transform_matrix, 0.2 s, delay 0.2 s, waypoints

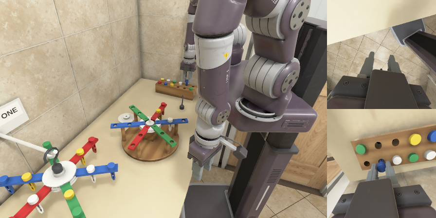R 186 -512 906, 0 1 -100, 92 -38 0, 23. L 221 280 986, -1 0 -100, -71 -70 1, 38. Base. Camera 337 657 1465, 0 -83 -56, -100 -1 1
right matrix: 0.382 0.924 0.001 0.186 0.924 -0.382 0.005 -0.512 0.005 -0.001 -1.000 0.906; gripper: 0.023
left matrix: 0.702 -0.712 -0.008 0.221 -0.712 -0.702 -0.003 0.280 -0.003 0.008 -1.000 0.986; gripper: 0.038
base: 0.000 0.000 0.000

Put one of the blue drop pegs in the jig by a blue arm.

right matrix: 0.390 0.921 0.002 0.199 0.921 -0.390 0.006 -0.475 0.007 -0.001 -1.000 0.989; gripper: 0.000
left matrix: 0.691 -0.723 -0.008 0.221 -0.723 -0.691 -0.005 0.280 -0.002 0.010 -1.000 0.986
